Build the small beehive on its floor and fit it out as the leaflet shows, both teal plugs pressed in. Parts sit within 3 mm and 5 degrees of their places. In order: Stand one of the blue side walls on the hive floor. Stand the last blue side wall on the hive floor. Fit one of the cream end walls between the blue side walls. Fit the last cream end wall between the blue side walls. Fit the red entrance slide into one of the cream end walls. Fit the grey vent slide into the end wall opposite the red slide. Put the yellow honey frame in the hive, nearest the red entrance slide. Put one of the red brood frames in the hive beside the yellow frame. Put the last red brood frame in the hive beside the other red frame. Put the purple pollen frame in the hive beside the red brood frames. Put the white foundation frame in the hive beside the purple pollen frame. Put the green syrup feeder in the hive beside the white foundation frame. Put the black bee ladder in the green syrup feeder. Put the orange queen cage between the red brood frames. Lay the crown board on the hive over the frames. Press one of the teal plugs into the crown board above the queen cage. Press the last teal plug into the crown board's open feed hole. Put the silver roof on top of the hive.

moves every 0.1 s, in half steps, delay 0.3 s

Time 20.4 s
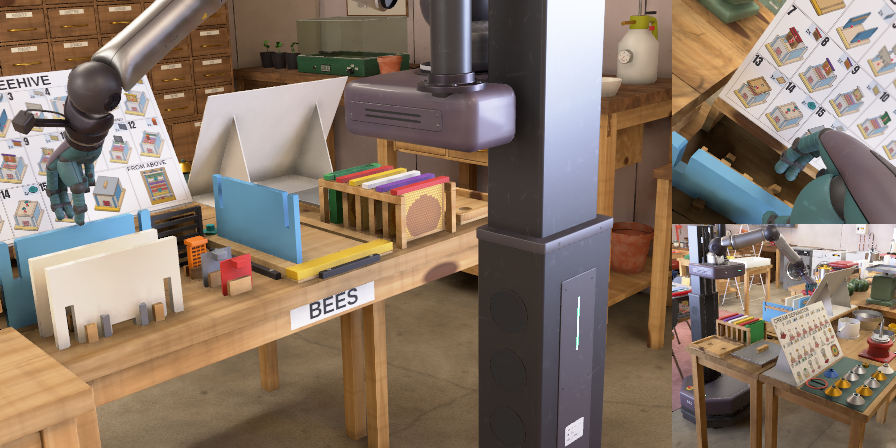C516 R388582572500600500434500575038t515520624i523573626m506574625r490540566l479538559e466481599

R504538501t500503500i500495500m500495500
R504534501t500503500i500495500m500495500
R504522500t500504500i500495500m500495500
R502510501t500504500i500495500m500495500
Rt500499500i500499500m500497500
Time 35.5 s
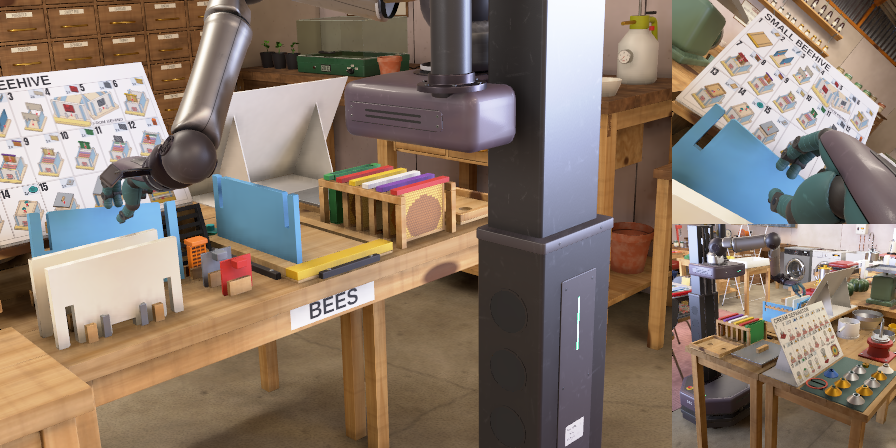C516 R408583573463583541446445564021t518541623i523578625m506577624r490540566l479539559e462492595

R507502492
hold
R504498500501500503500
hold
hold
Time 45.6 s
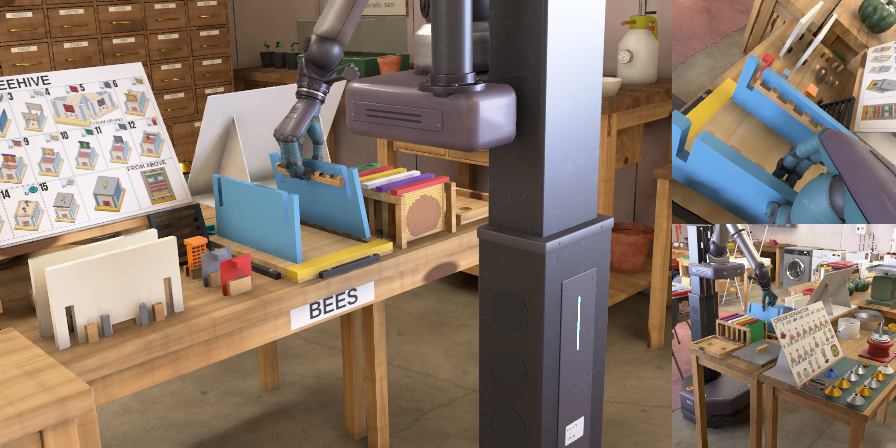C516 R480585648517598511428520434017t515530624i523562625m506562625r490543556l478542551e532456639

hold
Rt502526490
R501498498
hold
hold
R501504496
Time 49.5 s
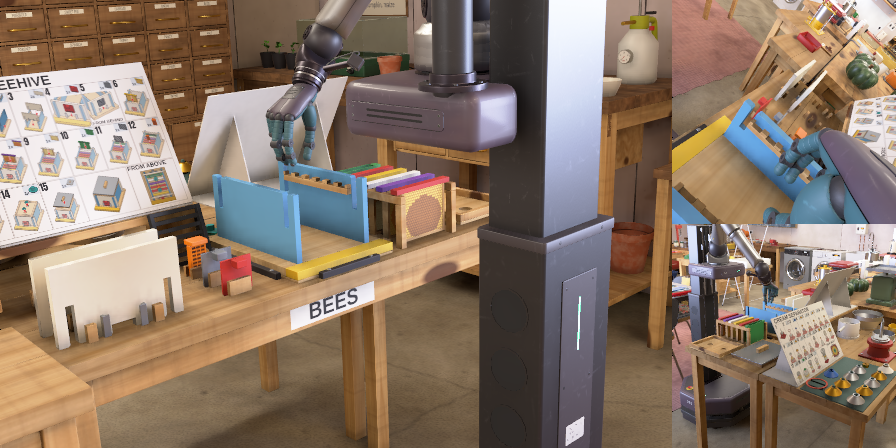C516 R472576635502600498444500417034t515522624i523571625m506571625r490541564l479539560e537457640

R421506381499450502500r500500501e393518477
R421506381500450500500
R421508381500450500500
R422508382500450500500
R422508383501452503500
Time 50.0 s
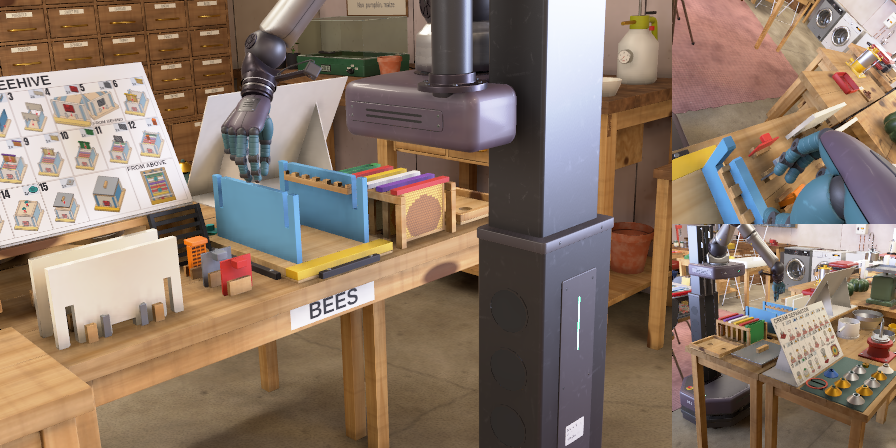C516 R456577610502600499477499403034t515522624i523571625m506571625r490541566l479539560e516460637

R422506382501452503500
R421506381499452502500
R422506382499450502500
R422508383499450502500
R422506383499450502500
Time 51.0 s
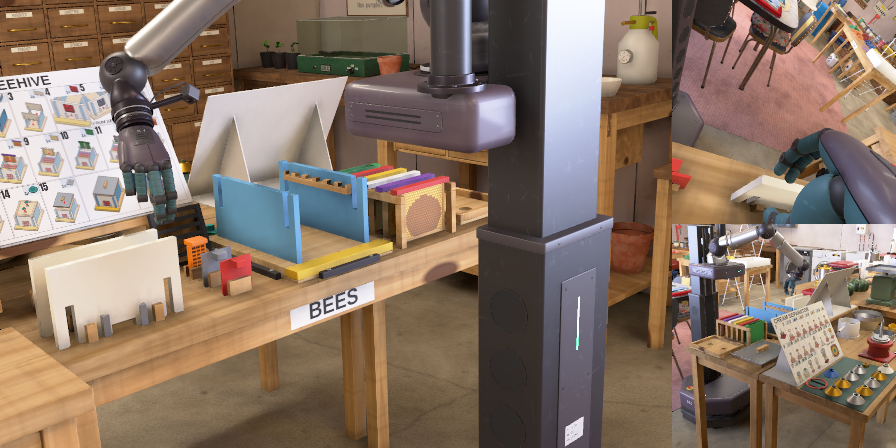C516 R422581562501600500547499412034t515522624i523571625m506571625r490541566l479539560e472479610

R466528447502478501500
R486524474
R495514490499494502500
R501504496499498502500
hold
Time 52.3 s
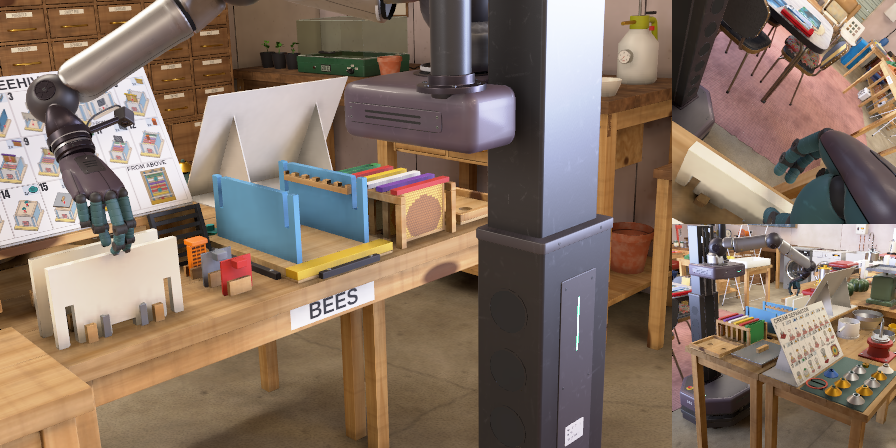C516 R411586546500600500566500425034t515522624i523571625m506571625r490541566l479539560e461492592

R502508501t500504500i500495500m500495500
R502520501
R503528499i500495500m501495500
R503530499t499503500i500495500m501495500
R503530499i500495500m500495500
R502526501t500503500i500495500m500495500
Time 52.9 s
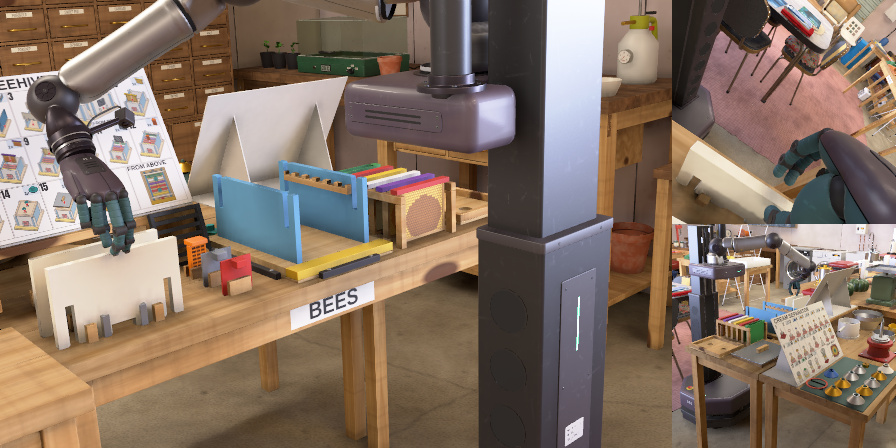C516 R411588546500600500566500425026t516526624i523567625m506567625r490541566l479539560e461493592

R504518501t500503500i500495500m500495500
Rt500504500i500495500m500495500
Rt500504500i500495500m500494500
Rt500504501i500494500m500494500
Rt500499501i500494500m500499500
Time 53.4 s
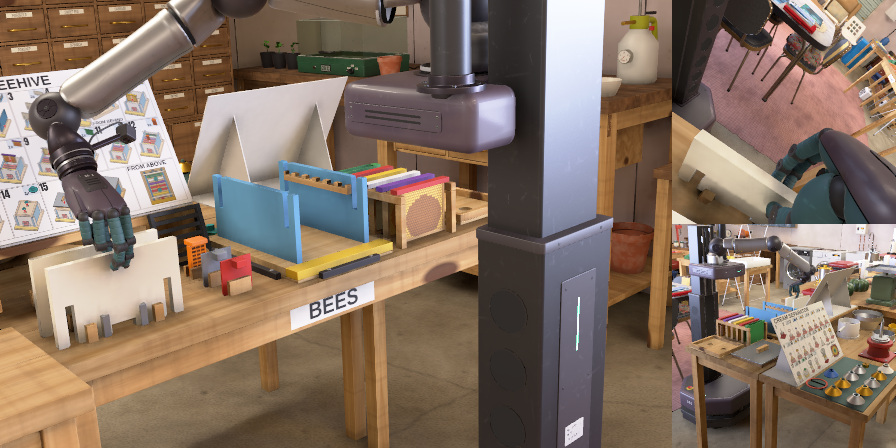C516 R411593546500600500566500425014t515530624i524559626m507559626r490541566l479539560e460497591

Rt500504499i500498499m500498499
Rt501512496i499497498m499495497r500500498l500500498
Rt502518494i498495497m499492496r500500497l501500497
Rt502518494i498492497m499491496r500500497
Rt502518494i498491497m499490496r500500497l501501497
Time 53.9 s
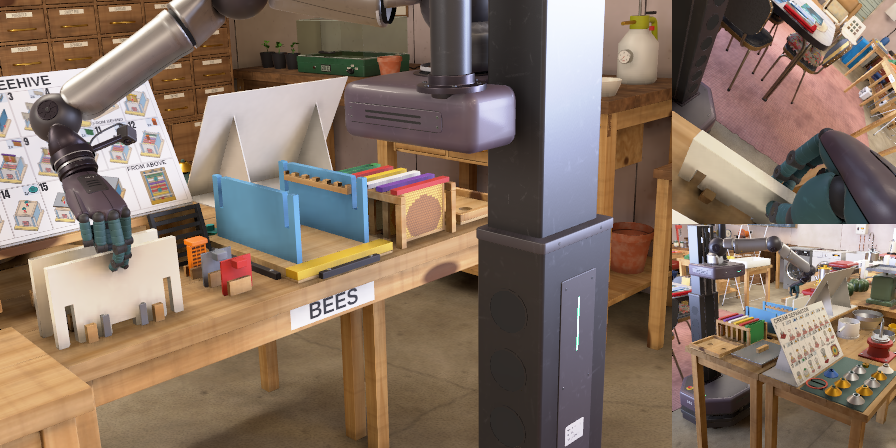C516 R411593546500600500566500425009t515531625i524555626m507555626r490541566l479539560e460497591

R503480499r500500497
R503450499r500500497l500500498
R503412499m500491495r500500497l500500498
R503382499
R505364504500504500500r500501497l500501498
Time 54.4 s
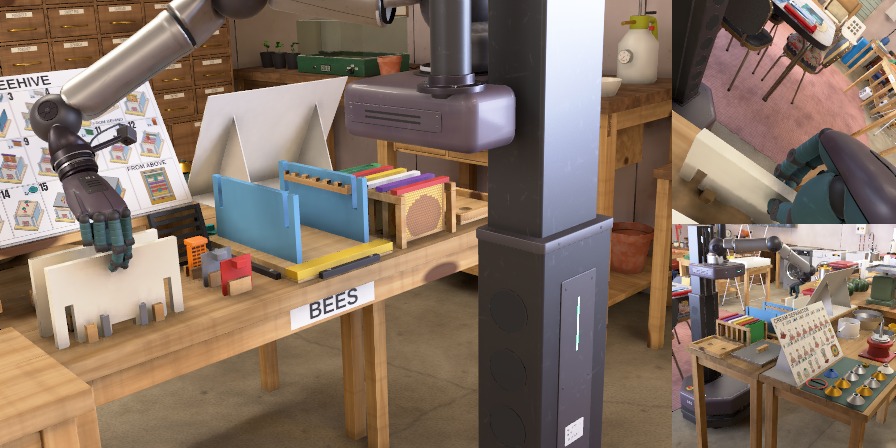C516 R411592546500600500566500425007t515532624i523554626m506554626r490540561l479540555e461495591

R508358512500508500500
R515374533500524500500
R525406558500548500500r499501499l500501499
R534440585500568500500
R540464598500578500500
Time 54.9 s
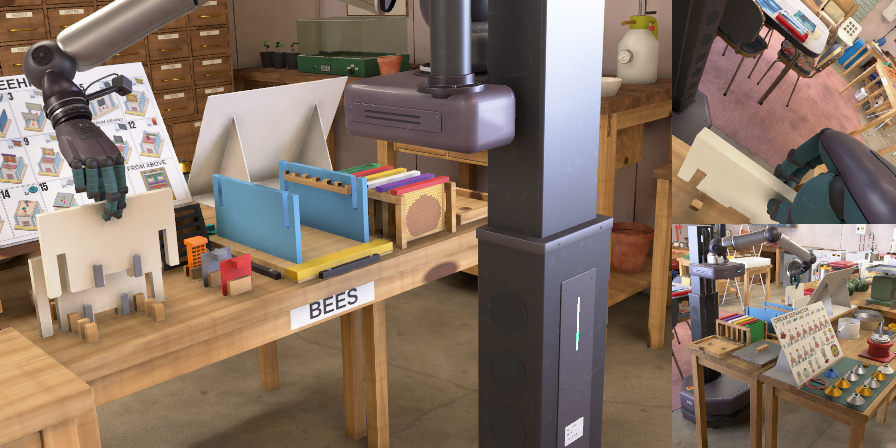C516 R411568547500600500564500423007t515532624i523555626m506554626r490541557l479540552e466477596

R541478603500582500500r500501499e590426578
R541484603500582500500e593430566
R541486603500584500500
R541486603498584499500
R543486603500584500500
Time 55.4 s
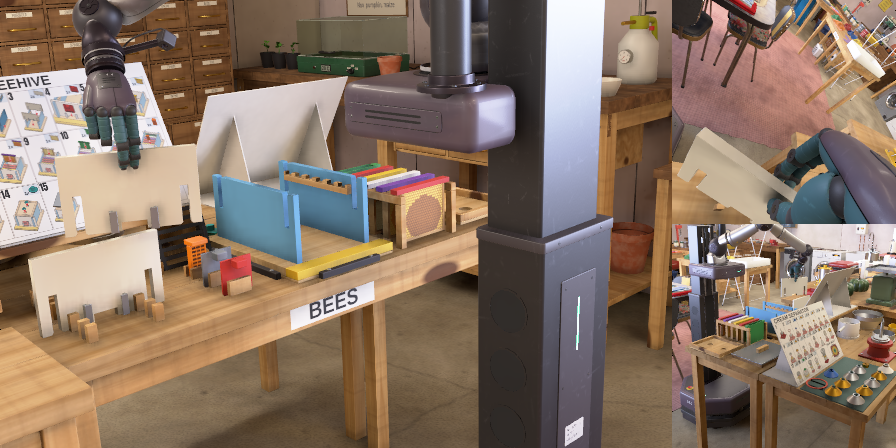C516 R417557565500600500520500402007t515532624i523555626m506554626r490542556l478541551e484460613

R541486603500582500500
R541484603500582500500
R541484603500582500500
R540486605500582500500
R540486605500582500500
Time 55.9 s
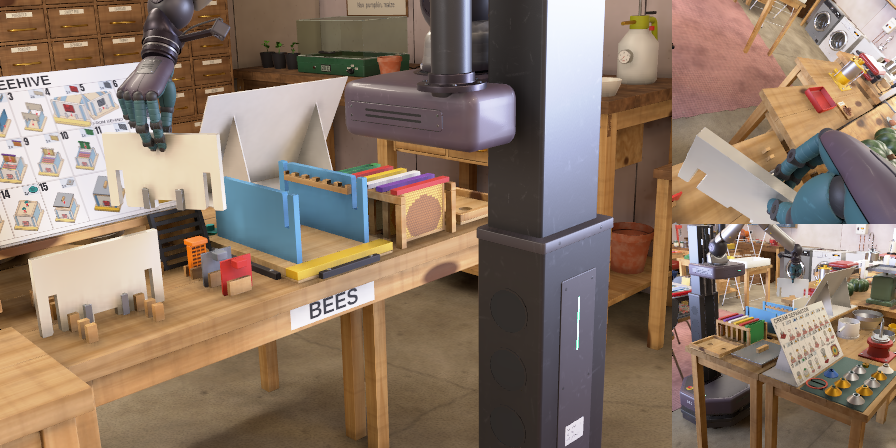C516 R425555586500600500462500408007t515532624i523555626m506554626r490543556l478541551e504448621

R540486605500582500500
R541486603502582501500
R541486603502582501500
R541486603502584501500
R541486603500584500500
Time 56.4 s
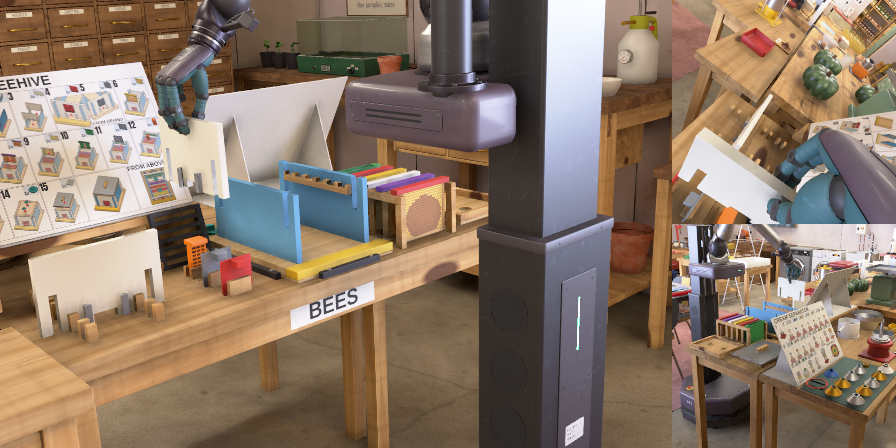C516 R433552608500600499416500445007t515532624i523555626m506554626r490543556l478541551e520440621

R541486603500584500500
R541484603500582500500
R541484603500582500500
R539486602501582498500
R539486602503582499500
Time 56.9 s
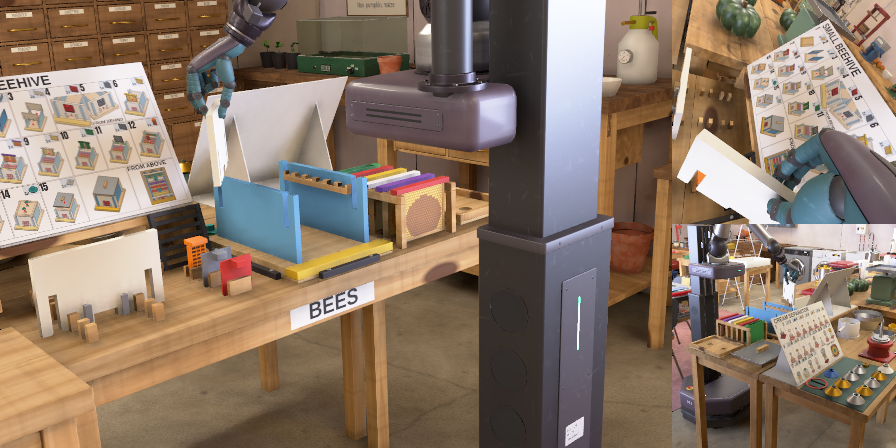C516 R441550629500600499400500502007t515532624i523555626m507554626r490543556l478541551e526433614

R538494599503580499500
R537510595502578501500
R531528578502562501500
R520542550502540501500
R512540526503520499500
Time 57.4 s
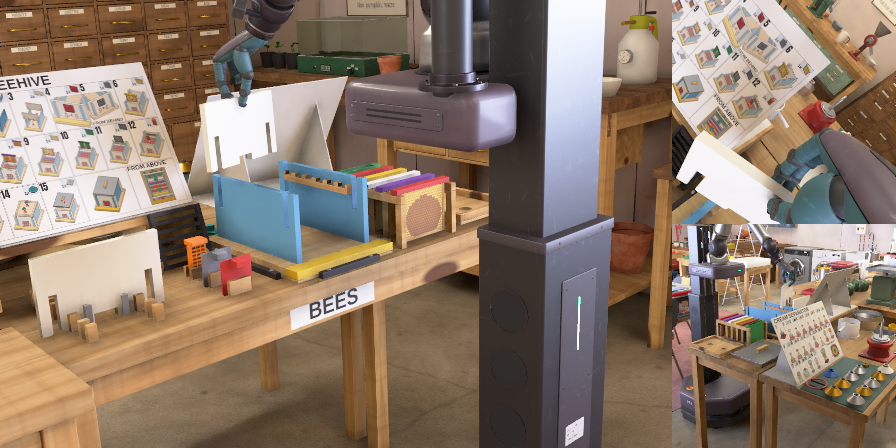C516 R449548650500600499418501557007t515532624i523554626m507554625r490543556l478541551e516429601

hold
R504510501
hold
hold
hold
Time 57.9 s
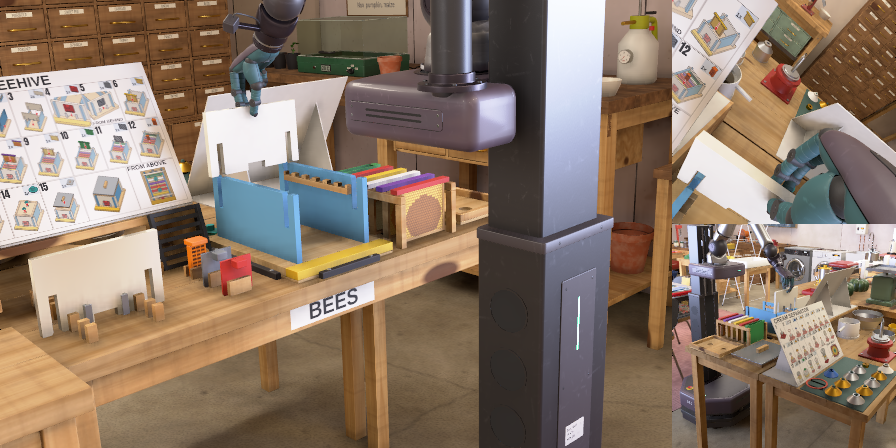C516 R452555659500600500434500575007t515532624i523554626m506554625r490543556l478541551e509433602

hold
hold
R503500499t500518494
hold
hold
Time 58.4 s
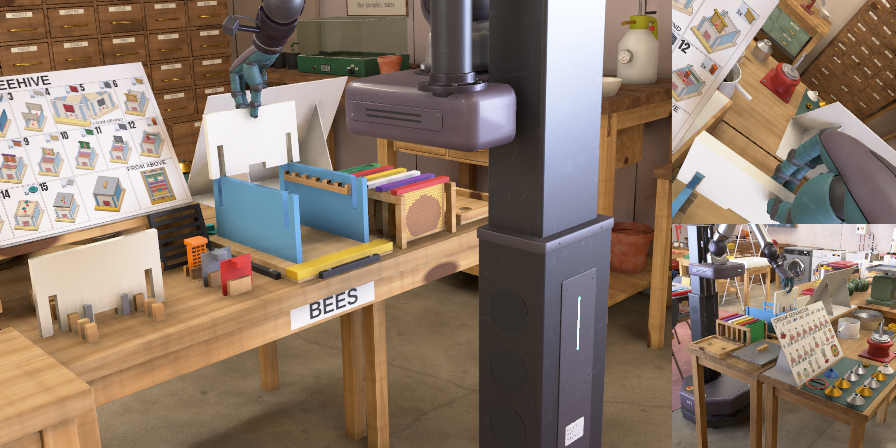C516 R452555659500600500434500575007t515532624i523554626m506554625r490543556l478541551e509433602

hold
R503498499501500503500
R502502501504500506500
R502516501
R504534501e520524556
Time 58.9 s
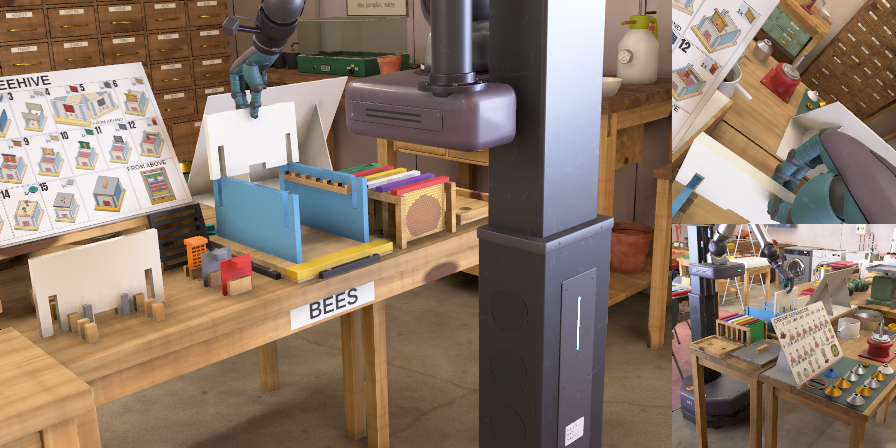C516 R452556659500600500434500575007t515532624i523554626m507554626r490543556l478541551e509433603

R505554498e514536567
R506564496e510544572
R506562496e504544563
R503556497e499542553
R503552499e497542548
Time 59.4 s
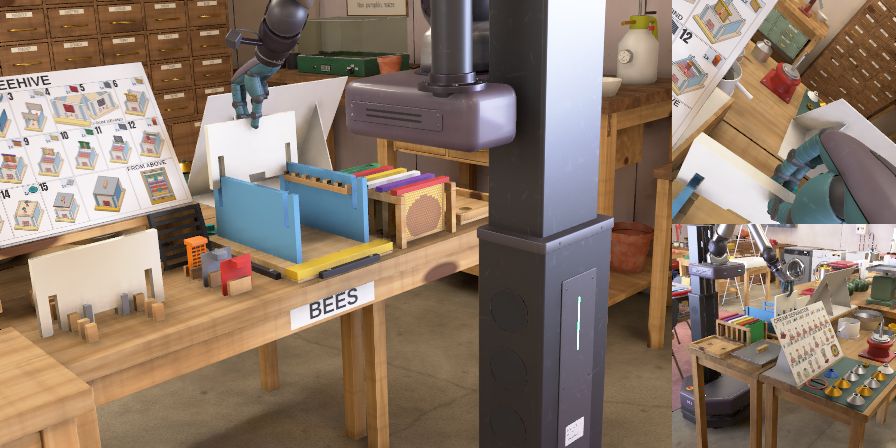C516 R452564659498600502434497575007t514532624i523554626m507554626r490543556l478541551e513438614

R501554498e495546547
R503562499e492554550
R501570498
R503566499
R503554499
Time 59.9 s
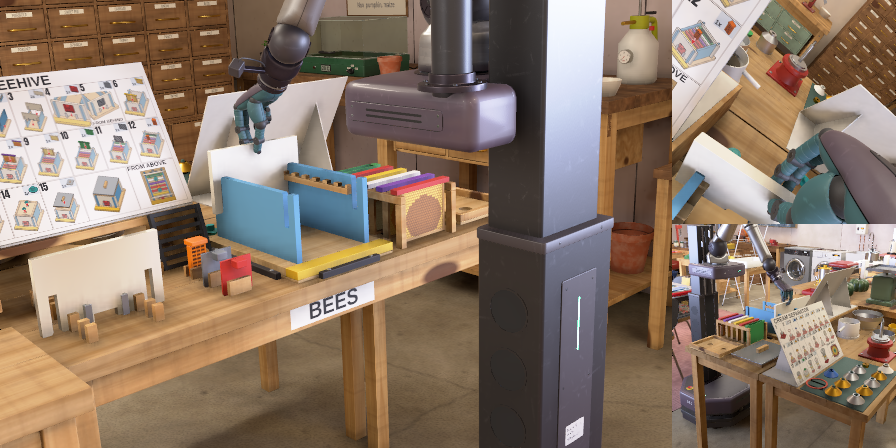C516 R452576659498600502434497575007t514532624i523554626m507554626r490543556l478541551e512447625

R503534499
hold
Rt502518494m499492497
hold
hold
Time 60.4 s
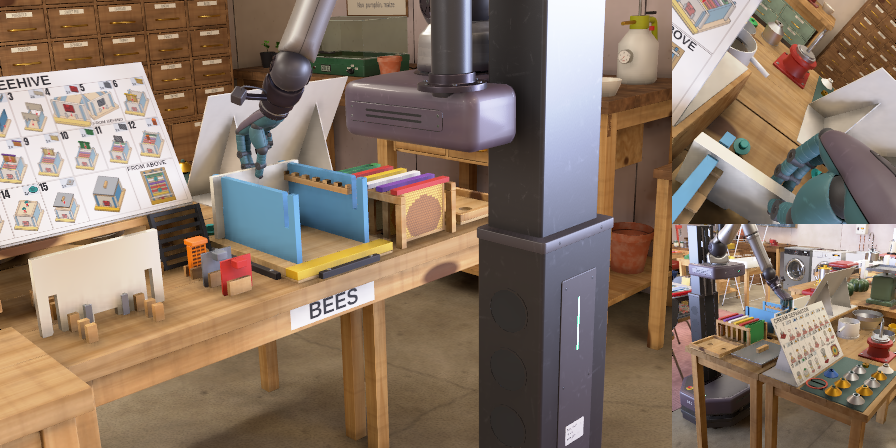C516 R452586659498600502434497575007t514532624i523554626m507554625r490543556l478541551e511456632

R503498499t501509498i499496499m500496498
R503496499t499500500i500499500m500500499
Rt500498500i500502500m500502500
Rt500496500i500504500m500504500
Rt500491499i500513500m500514499r500499502l500499502
R501492498t500489499i500516499m500515499r500497503l500499504
R499470497t501495500i500511500r500498506l500499503
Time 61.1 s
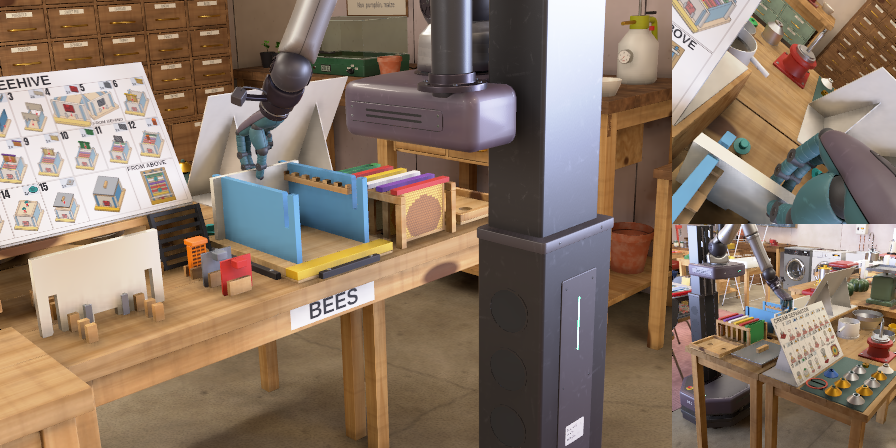C516 R452586659498600502434497575012t514529625i523557626m506557626r490543556l478541551e511455631

R496446488r500499504l501499505
R482438461i500501500
R465446427t500501500r500500502l501499503
R450468400r500500502l500500502
R442488387r500500502
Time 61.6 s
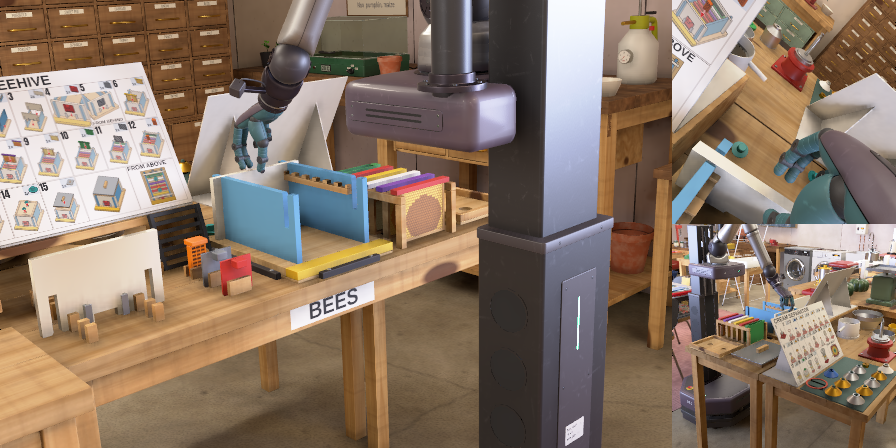C516 R451579657498600502434497575035t515522624i524571626m506572625r490540562l479539557e510450626

R440502381499500497500r500500502e434496437
R440506380r500500502e433502439
R440508380
R441508378
R441508378
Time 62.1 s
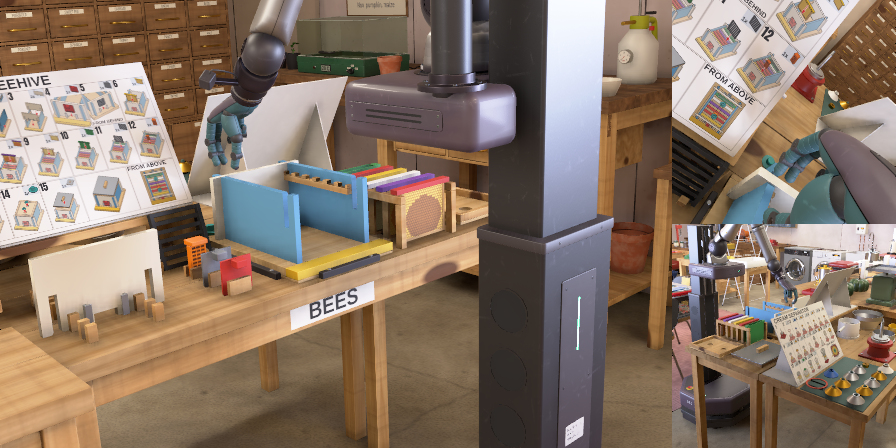C516 R439576635498600502434497575034t515522624i524571625m506572625r490540565l478539559e498446612

R441508378498500499500
R442508380
R442508380
R442508380
R440508380
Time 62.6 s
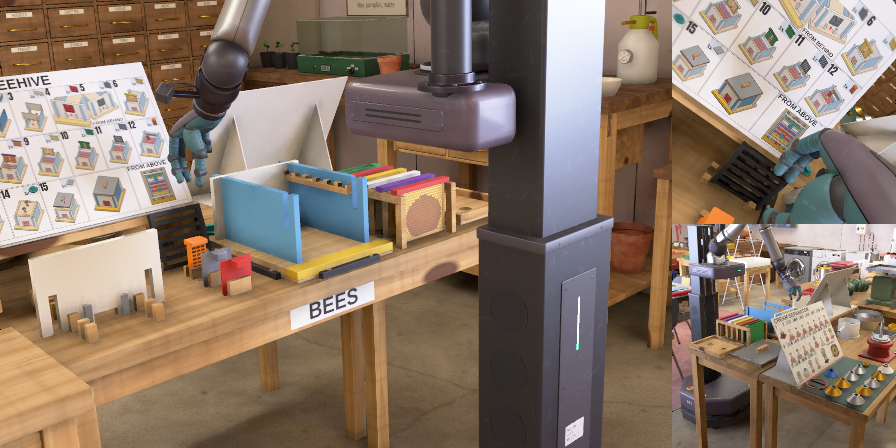C516 R426578610499600501434498575034t515522624i524571625m506572625r490540566l478539559e486448599

R440508380498500499500
R440508380
R440508380
R440508380
R443508383
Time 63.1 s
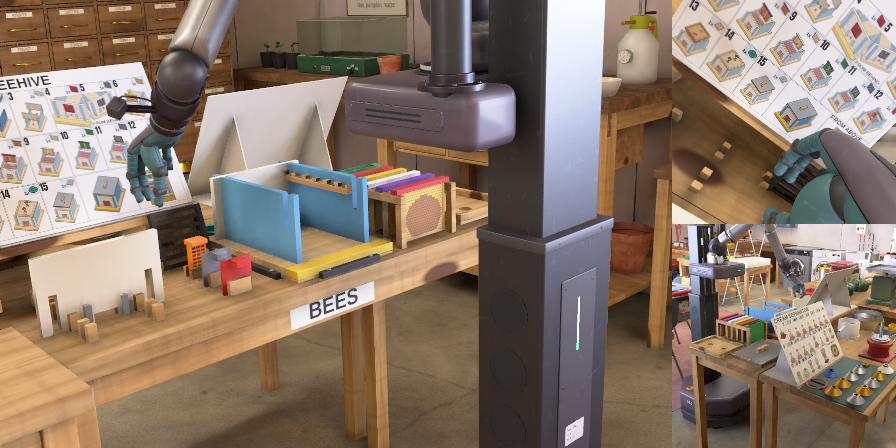C516 R413580585499600500434499575034t515522624i524571625m506572625r490540566l478539559e476454587

R449510391498500499500
R462518418
R475526448
R488522474500500500500
R497512490
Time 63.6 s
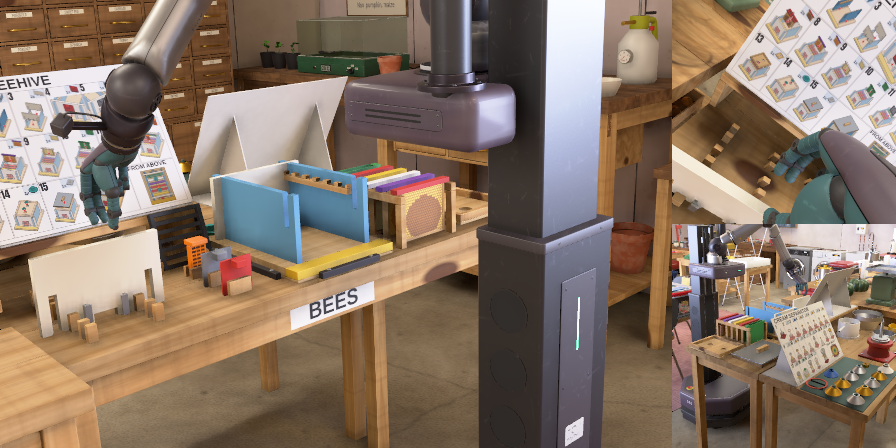C516 R402583562500600500434500575034t515522624i524571625m506572625r490540566l478539559e468463577

hold
hold
hold
R502508501t500505500i500495500m500496500
R502520501
R502528501t500505500i500495500m500496500
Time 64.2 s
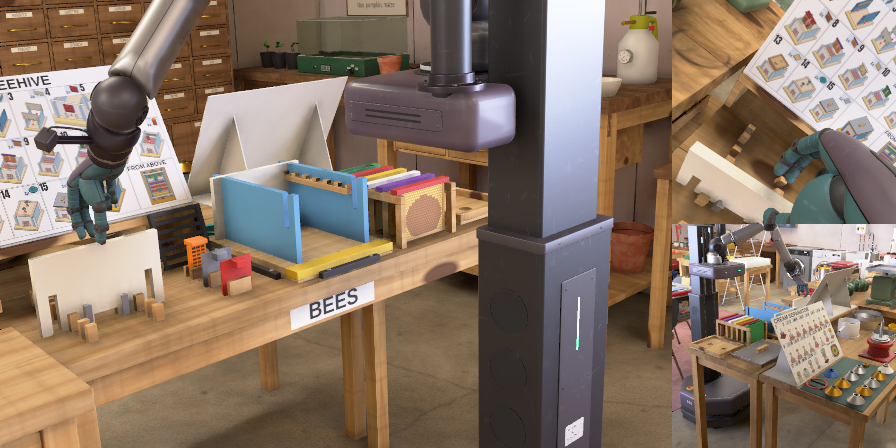C516 R400586558500600500434500575034t515522624i524571625m506572625r490540566l478539559e466466575

R503530499t500504500i500495500m500496500
R504528500t500504500i500495500m500496500
R502524501t500504500i500495500m500496500
R502514501t500504500i500494500m500496500
Rt500504500i500494500m500496500
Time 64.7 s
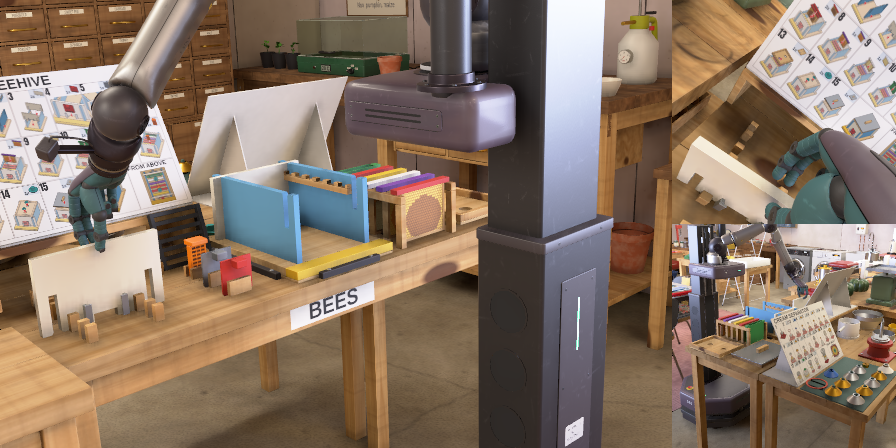C516 R400591558500600500434500575021t515529624i524564626m506566625r490540566l478539559e464470574

Rt500504500i500494500m500496500
Rt499500500i500497500m500495500
Ri500500499m500495500
Rm500495500
Rt500502499i500498499m500501500
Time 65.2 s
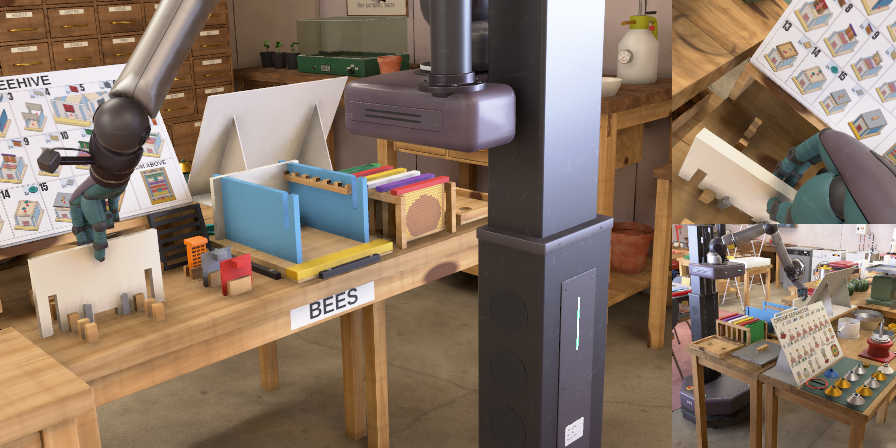C516 R400593559500600500434500575010t515533625i524557626m506559625r490540566l478539559e463472573

Rt501509498i499495499m500498499r500500499
Rt502516495i498492498m500495497r500500497l501500498
Rt502519494i498490497m499492496
R502482501r500500497l501500497
R503452499r500500497
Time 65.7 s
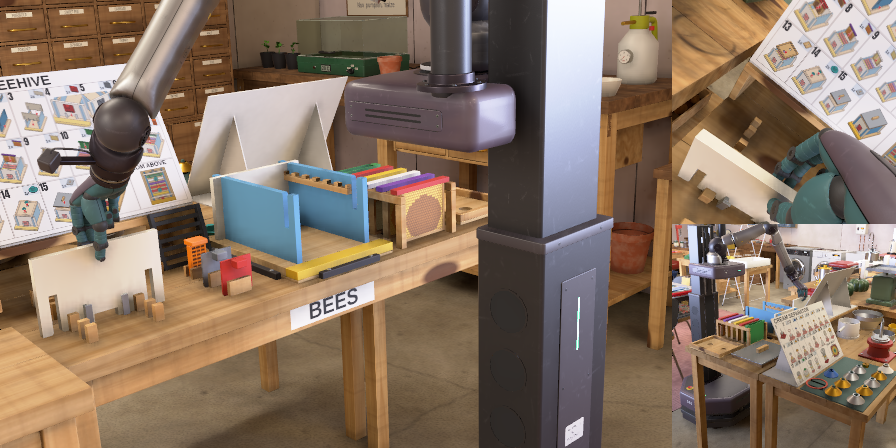C516 R400593559500600500434500575008t515533624i524556626m507557625r490540565l479539559e463472573

R502412501r500500497l501500498
R502380501r500500497l500500498
R506360502
R509354505t502517494r500501497l500500498
R524364522
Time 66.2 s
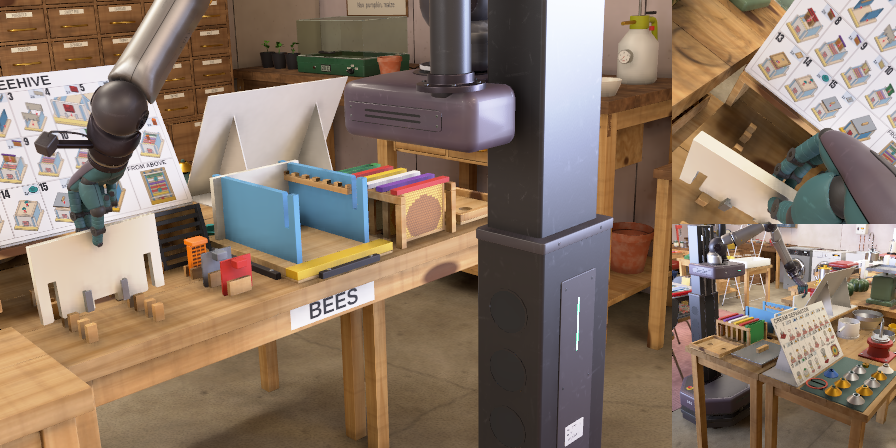C516 R400582559500600500434500575007t515534624i524555626m506556625r490540560l479540555e467464575

R545384546l500501498
R568416574
R587450594i498490496r500501499
R596476602
R600490605r499501499l500501499
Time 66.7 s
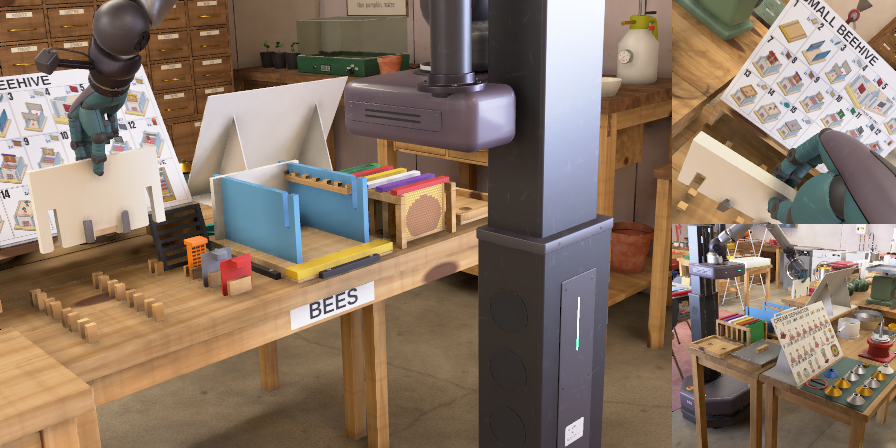C516 R405557565500600500434500575007t515534624i524555626m506556625r490540557l478540552e481446582

R601494608
R603496609
R603496609r500502499
R603496609
R601496608
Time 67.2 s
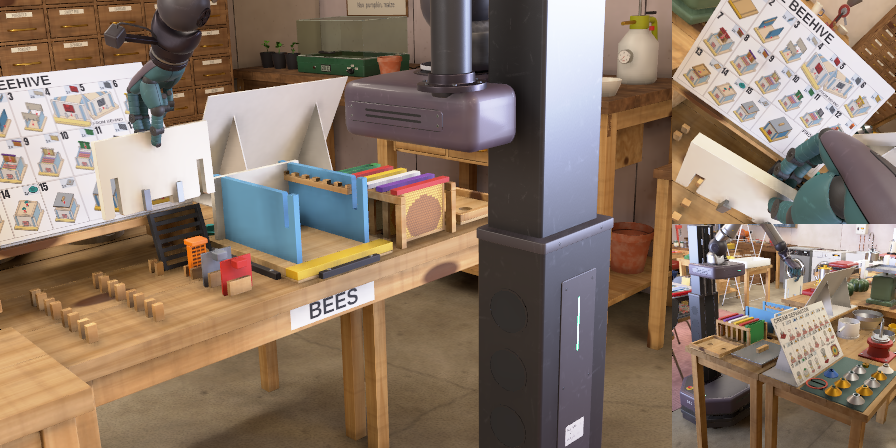C516 R425554587500600500434500575007t515534624i524555626m506556625r490542556l478542551e498434590

R601496608
R603496609
R603496609
R603496607
R603496609
